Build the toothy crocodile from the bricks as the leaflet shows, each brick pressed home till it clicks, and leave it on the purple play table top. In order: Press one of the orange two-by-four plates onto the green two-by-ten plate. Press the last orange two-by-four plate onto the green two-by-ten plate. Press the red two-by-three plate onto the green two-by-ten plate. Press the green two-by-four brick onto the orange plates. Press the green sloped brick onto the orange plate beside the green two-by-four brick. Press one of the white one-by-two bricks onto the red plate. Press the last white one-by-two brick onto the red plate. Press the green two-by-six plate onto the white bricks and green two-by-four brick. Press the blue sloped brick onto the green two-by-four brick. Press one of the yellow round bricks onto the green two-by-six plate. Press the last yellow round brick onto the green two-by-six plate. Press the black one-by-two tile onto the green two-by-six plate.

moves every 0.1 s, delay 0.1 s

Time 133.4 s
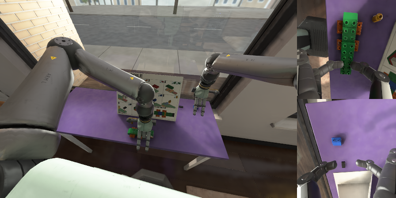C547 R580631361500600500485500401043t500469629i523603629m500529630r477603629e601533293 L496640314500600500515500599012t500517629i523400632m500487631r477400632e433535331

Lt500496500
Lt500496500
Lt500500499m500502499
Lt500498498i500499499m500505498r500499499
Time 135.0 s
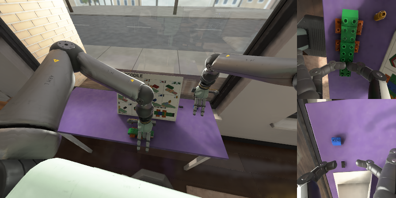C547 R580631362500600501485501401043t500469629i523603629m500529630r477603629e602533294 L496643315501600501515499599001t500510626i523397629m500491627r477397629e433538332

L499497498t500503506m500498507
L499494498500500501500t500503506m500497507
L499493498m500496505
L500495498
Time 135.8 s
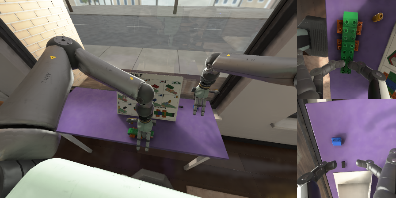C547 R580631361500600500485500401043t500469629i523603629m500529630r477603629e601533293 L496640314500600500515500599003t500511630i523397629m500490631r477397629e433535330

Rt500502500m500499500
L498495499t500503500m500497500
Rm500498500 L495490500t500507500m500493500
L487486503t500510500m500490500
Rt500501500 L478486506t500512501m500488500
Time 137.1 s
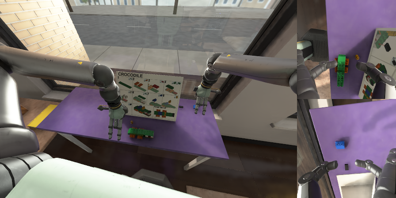C547 R586634365500600500481500402038t500471629i523603629m500527630r477603629e600537296 L455625325501600500515500599043t500531629i523397629m500471631r477397629e385531307

R514521507 L453488513
R510517504e496519505 L458490511
R506510502e499516503 L467492509
Re498508502 L476493506
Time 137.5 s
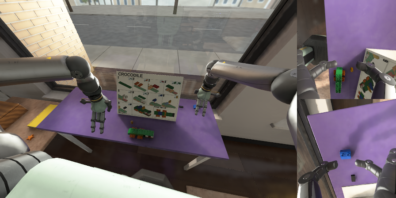C547 R591642368500600500478500403038t500471629i523603629m500527630r477603629e599544298 L436621331502600500515500599043t500531630i523397629m500471631r477397629e373536294

L486495503
L495498501
hold
L501499499
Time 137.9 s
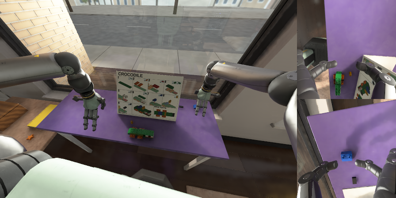C547 R591643368500600500477500403038t500471629i523603629m500527630r477603629e598544298 L430620332501600500515500599043t500531630i523397629m500471631r477397629e371537292

hold
hold
hold
R500500498 L502499499
hold
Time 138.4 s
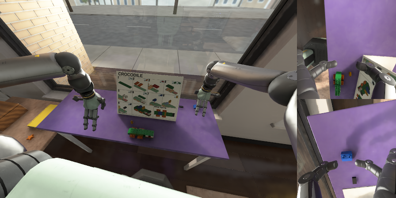C547 R591643368501600500477500403038t500471629i523603629m500527630r477603629e599544298 L430620332501600500515500599043t500531630i523397629m500471631r477397629e371537292

hold
R500499499
hold
R500500498
R499504498
R497509498500501501500
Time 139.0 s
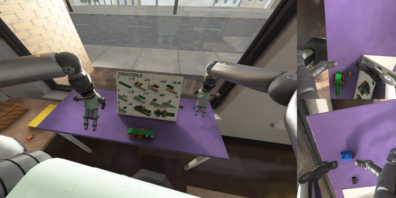C547 R591644368500600500477500403038t500471629i523603629m500527630r477603629e598544298 L430620332501600500515500599043t500531630i523397629m500471631r477397629e371537292

R498513498
R499515499
R500512499
R500508498t500502500m500498500
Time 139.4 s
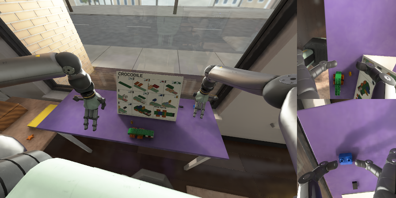C547 R590650368500600500477500403038t500471629i523603629m500527630r477603629e598548298 L430620332501600500515500599043t500531630i523397629m500471631r477397629e371537292

Rt500506500m500494500
Rt500509500m500495500
R501500499t500504500m500495500
Rt500502499m500495500
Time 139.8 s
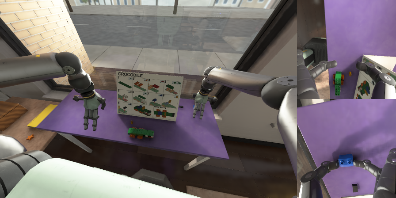C547 R590650368500600500477500403029t500477630i523603629m500523631r477603629e598549298 L430620332501600500515500599043t500531630i523397629m500471631r477397629e371537292

Rt500498499m500497499
Rt500500498i500497502m500494497r500497502
Rt500503498i500494505m500492496r500493505
R500498499i500494505m500493497r500494505
R500496499t500505498i500494505m500493498r500494505
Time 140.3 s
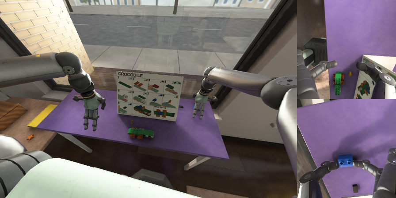C547 R590651368500600500477500403027t500475628i523599632m500520629r477598633e598549298 L430620332501600500515500599043t500531630i523397629m500471631r477397629e371537292

R500493499t500506498i500494505r500493505
R501490498i500493505m500493498
R501488498i500493505r500493504
R501487499i500496503m500492497r500493504
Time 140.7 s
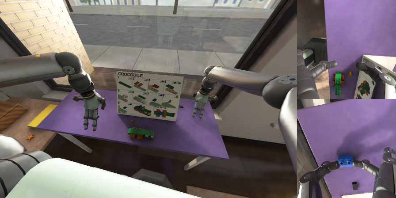C547 R590648367500600500477500403027t500476628i523593637m500520630r477591638e598547298 L430620332501600500515500599043t500531630i523397629m500471631r477397629e371537292

R500489499i500496503r500493504
Ri500498501r500493504
Ri500499500r500493504
hold
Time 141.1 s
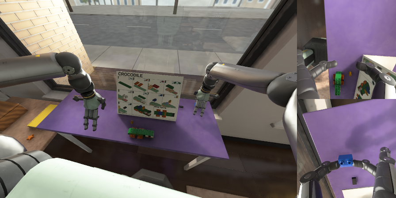C547 R590644368500600500477500403027t500476628i523587641m500520630r477583643e599545298 L430620332501600500515500599043t500531630i523397629m500471631r477397629e371537292

Ri500498501r500496502
R500496498i500495503
R500487497
R498479494
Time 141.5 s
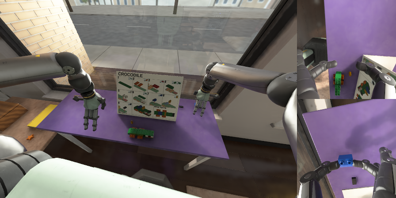C547 R590643367500600500477500403027t500476628i523584642m500520630r477578645e599544297 L430620332501600500515500599043t500531630i523397629m500471631r477397629e371537292

R492478484
R485482473
R479487462
R474491453499499501500e524490481
